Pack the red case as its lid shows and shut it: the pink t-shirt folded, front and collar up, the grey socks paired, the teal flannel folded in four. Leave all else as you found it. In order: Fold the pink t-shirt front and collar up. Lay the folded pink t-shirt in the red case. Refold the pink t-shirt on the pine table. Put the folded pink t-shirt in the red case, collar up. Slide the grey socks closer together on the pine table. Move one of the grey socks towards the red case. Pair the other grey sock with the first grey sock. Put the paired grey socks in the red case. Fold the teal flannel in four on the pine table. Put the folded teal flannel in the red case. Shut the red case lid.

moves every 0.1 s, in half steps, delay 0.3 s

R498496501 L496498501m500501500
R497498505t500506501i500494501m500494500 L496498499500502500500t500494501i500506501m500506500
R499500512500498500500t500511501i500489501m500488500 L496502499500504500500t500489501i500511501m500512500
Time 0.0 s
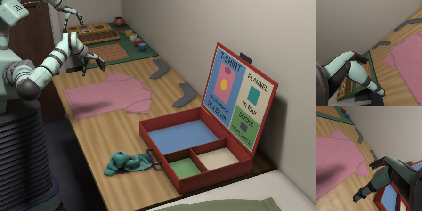C530 R418712691500600500580500560081t513490603i518589604m503590605e365695618 L384686775500600500420500440081t513510603i518411604m503410605e306649808

R500504525t500512501i500488501m500488500 L496508499500504500500t500488501i500512501m500512500
R503508538500496500500t500512500i500489500m500488500 L494514498500506500500t500488500i500511500m500512500
R505514551t500511500i500489500m500488500 L492520498500506500500t500489500i500511500m500512500
R507518562501496498500t500504500i500499500m500498500 L490526497500506500500t500496500i500502500m500502500
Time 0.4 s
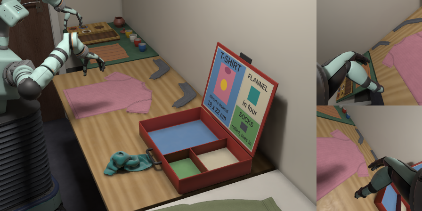C530 R419713694500600500579500561067t513500605i518578606m503579605e367694619 L383688774500600500419500441066t513500605i518422606m503421605e306649808

R508520572501496498500t501518498i500490499m500494499 L489532495500508500500t501482498i500511499m500506499
R508524581500496500500t500504500i500496500m500496500 L489536493498508499500t500496500i500504500m500503500
R509526585500494500500t501512498i500492499m500494499 L489540493498510499500t500488498i500509499m500507499
R510528589502494499500t500496500i500501500m500499500 L487544493500510500500t499504500i500498500m500501500
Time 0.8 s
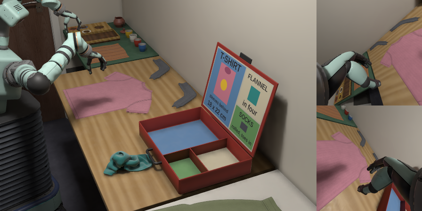C530 R421718708500600500577500563046t513511605i518570606m503571605e378690625 L382694774500600500416500446046t513489605i518431606m504430605e306651811

R509528591502496499500 L486546492500508500500
R507528593501496498500t499494501 L486550490500508500500t500506501
R505528592502496499500 L486552490500510500500
R506528588502494499500e551500581 L486554492500510500500
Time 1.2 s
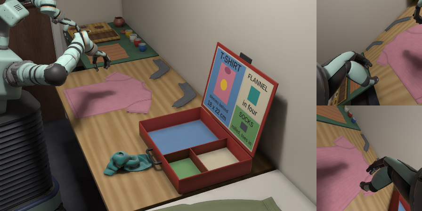C530 R424725727500600499575501566038t513515604i518565605m503566605e393687639 L380704772500600500412500452038t513485604i518435605m504434605e308655815

R506528582e543500575 L486556490498510499500
R505526578502496499500 L484558490498510499500
R502526573501496498500 L484558490500510500500
R501526568501496498500 L486556490500512500500
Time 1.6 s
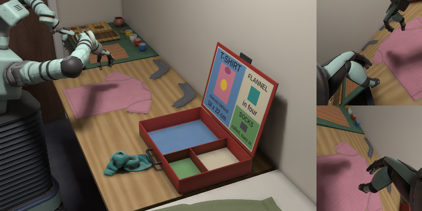C530 R426732747500600499572501569042t513512605i518566605m503567605e405687656 L378717770500600500409500459042t513488605i518433605m504433605e311659818

R500526570502494499500 L486556490500512500500
R499528574502494499500 L484558490500510500500
R499532576501496498500 L486556490500510500500
R497534576501496498500 L488552491500510500500
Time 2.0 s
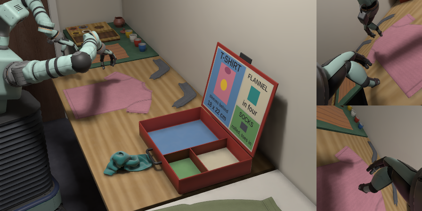C530 R426738763500600499570501572042t513512605i518566605m503567605e411690671 L375731767500600500406500467042t513488605i518433605m504433605e315665820

R497534576502494499500 L486550490498508499500
R497532576502494499500 L486548490498508499500
R497530574502496499500 L487546493500510500500
R496532569500496500500e495526573 L489540493500510500500
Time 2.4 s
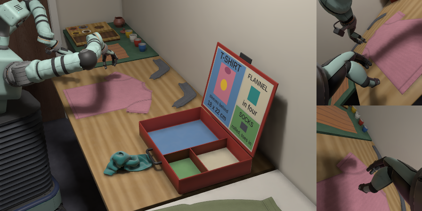C530 R426747780500600499567501575042t513512605i518566605m503567605e414695688 L373743765500600500404500473042t513488605i518433605m504433605e319670821

R496530563501494498500e491522566 L489536493500508500500
R498524557 L491532494500508500500
R498520547502496499500 L491526494500506500500
R498518539 L491522496500506500500
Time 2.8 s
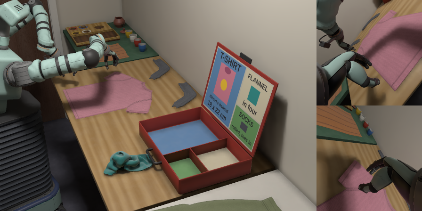C530 R426754795500600499564501577042t513512605i518566605m503567605e413700703 L371753763500600500402500480042t513488605i518433605m504433605e323676821

R498512531502496499500 L495514497500506500500
R497506520 L496508499500506500500
R497500510 L496504499
hold
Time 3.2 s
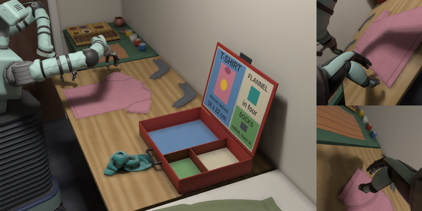C530 R426759805500600500561500579042t513512605i518566605m503567605e411704712 L370759763500600500401500485042t513488605i518433605m504433605e325679821

hold
hold
hold
L498496499
R497494497 L498494499
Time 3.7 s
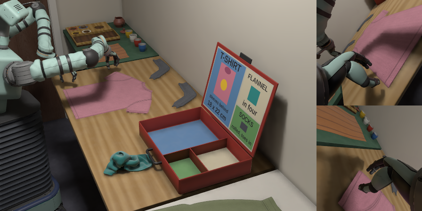C530 R426759806500600500561500579042t513512605i518566605m503567605e410705713 L369760762500600500401500487042t513488605i518433605m504433605e325680821

hold
L496496499
hold
hold
R498506499 L498506499
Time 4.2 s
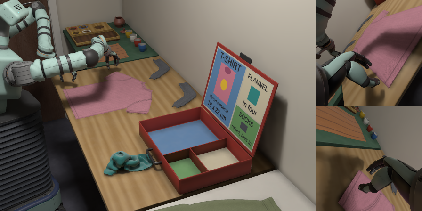C530 R426759806500600500561500579042t513512605i518566605m503567605e410705713 L369759762500600500401500487042t513488605i518433605m504433605e325679821

R498516499 L498518499
R498528499498498499500 L500528500
R498534499 L500534500
R498534499 L498534499
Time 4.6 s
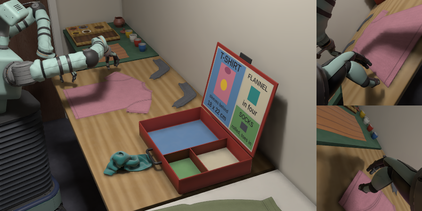C530 R426761806500600500561500579042t513512605i518566605m503567605e410706713 L369761762500600500401500487042t513488605i518433605m504433605e326681821

R498526499 L499526498
R497518497 L499518498
R497512497500500500500 L498512499
R496506499 L498506499
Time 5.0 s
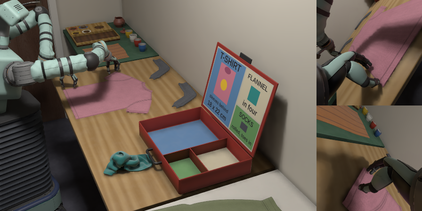C530 R426769806500600499560500580042t513512605i518566605m503567605e410710714 L369769762500600500401500487042t513488605i518433605m504433605e328686820

R498504499 L498504499
R498502499 L498504499
R498502499 L498502499
R498502499
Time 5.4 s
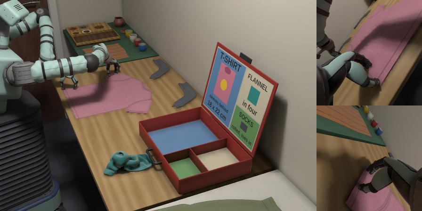C530 R426771806500600499560500580042t513512605i518566605m503567605e410712714 L369771762500600500401500487042t513488605i518433605m504433605e329688820

Rm500500501
Ri500501500
hold
Rt501500500
R498504499 L498502501
hold
R498506499499500502500m500501501 L498504499
R498508499
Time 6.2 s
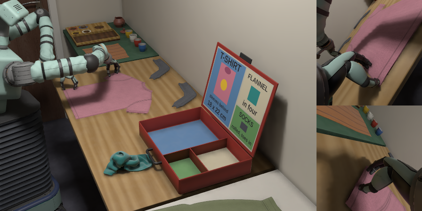C530 R426771806500600500560500580042t513512605i518566605m503566605e410712714 L369772762500600500401500487042t513488605i518433605m504433605e329688820

L498504501500502500500m500500501
hold
Rm501502501 L499504502500500500500t500501500
hold
Rt501503500i500498501m500498501 Lt500497500i500503500m500503500
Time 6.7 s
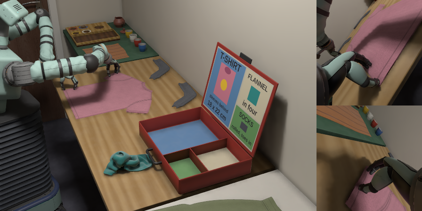C530 R426771806500600500560500580042t512512605i518566605m503566605e410712714 L369772762500600500401500487042t513488605i517433605m503433605e329689821

R498506499t500505500i500495500m500495500 L500504500t500495500i500505500m500505500
R496504499 L502502501
R497504497t500505500i500494500m500495500 L504502501t500495500i500505500m500505500
Rt500505500i500495500m500495500 L504502501t500495500i500505500m500505500
Ri500495500 L504502501i500505500m500505500
Rt500505500i500494500m500495500 L504502501t500495500i500505500m500505500
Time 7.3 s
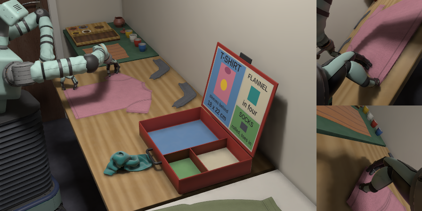C530 R426771806500600500560500580036t512514605i518563605m503562605e410712714 L370772762500600500401500487036t513486605i518437605m503438605e329689820

Rt501506500i500494500 L504502501t500495500i500505500m500505500
Ri500494500m500496501 L506502502t500495500i500505500m500505500
Rt501506500i500494500m500496501 L506504502t500494500i500505500m500505500
Rt500506500i500494500m500495500 L504504501t500494500i500505500m500505500
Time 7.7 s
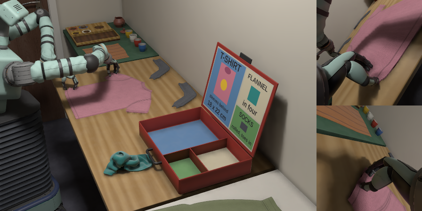C530 R426771806500600500560500580026t512518605i518557606m503557605e410712714 L371772762500600500401500487027t512483605i517443605m503443605e330689820

Rt500506500i500494500m500494500 L504502501t500494500i500505500m500505500
Rt500507500i500493500m500495500 L504504501t500493500i500505500m500505500
Rt500508499i500493499m500495500 L506504502t500493500i500506500m500505500
Rt500508499i500493499m500495500 Lt500493500i500506500m500505500
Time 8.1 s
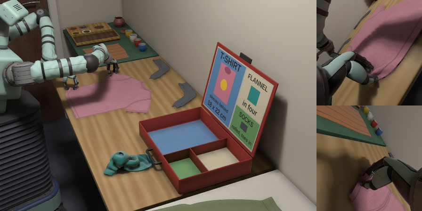C530 R426771806500600500560500580015t512523605i518550606m503551605e410712714 L373772763500600500401500487017t512478605i517448605m503449605e330689820

Rt501508499i500494499m500495500 L502504501t501492499i500506500m500505500
Rt501503499i500494498m500495500 Lt501492499i500506499m500506500
Rm500495500 Lt501492499i500507498m500506499
Rt501505499i500498500m500499500 Lt501490497i500507498m500503498
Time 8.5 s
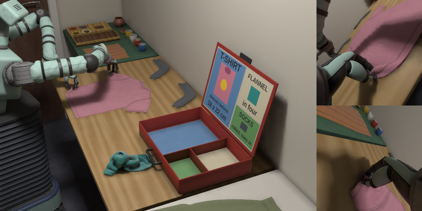C530 R426771806500600500560500580003t512528605i518543606m503545605e410712714 L374772763500600500401500487005t512472605i517454606m503455606e330689820

Rt502520493i498490496m500496497 L498504501t503474489i498517492m501508495
Rt504534484i497480490m501492494 Lt505461479i496525486m501513492
Rt507542476i497474484m501488492 Lt506458474i496528483m501516491
Rt507541476
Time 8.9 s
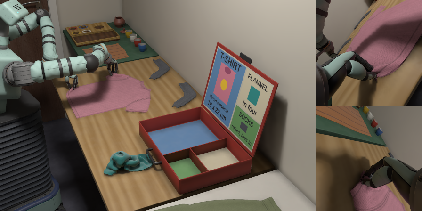C530 R426771806500600500560500580002t512527605i518542605m503541605e410712714 L374772763500600500401500487001t512471606i518457606m503457606e330689820

hold
Rm500487492
Lt506459475
Rt506541476
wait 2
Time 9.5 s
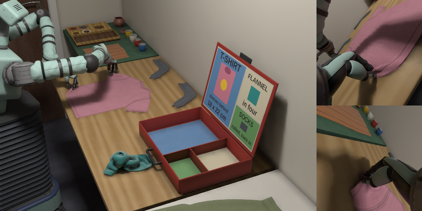C530 R426771806500600500560500580000t512530605i518541605m503542605e410712714 L374772763500600500401500487000t512470605i518457606m504457606e330689820

Rm501486492
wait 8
Ri496474484 Le498520514
Le497554526
Le493574535
Le491580533
R501502498 Le492572525
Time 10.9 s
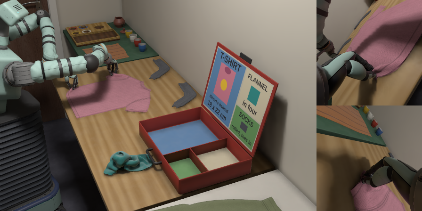C530 R426771806500600500560500580000t512529605i518541605m503542605e410712714 L374771763500600500401500487000t512470605i518457606m504457606e329694823

R501492498501504502500 L498500499
R501482496503506503500 L498494499502500501500
R500474494505508503500 L499490498504498501500
R500468492505508505500t507541475 L497484495
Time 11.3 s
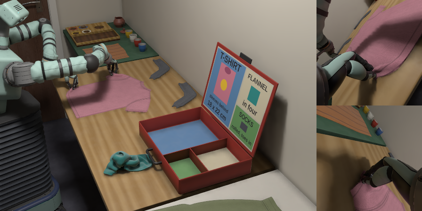C530 R426771806499600500561501579000t512529605i518541605m503542605e411712714 L374771763500600500401500487000t512470605i518457606m504457606e328705828

R504464486507510506500 L498482493504500501500
R505464483507510506500e505480483 L500482492504500501500
R506464479507510506500 L501480490504498501500
R509464473506512508500 L501480490504498501500
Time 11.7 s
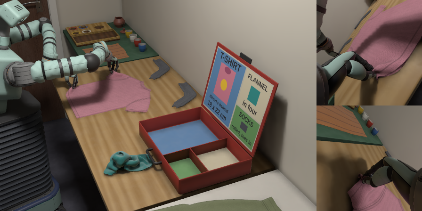C530 R427765804495600505566500575000t512530605i518541605m503542605e412709711 L374769762499600503401500486000t512470605i518457606m504457606e329702826

R512464468506512508500 L502482486504498501500
R514464462508512508500 L502482484504498501500
R515466456508514508500 L505480483504498501500
R516468453508514508500 L505480481506498502500
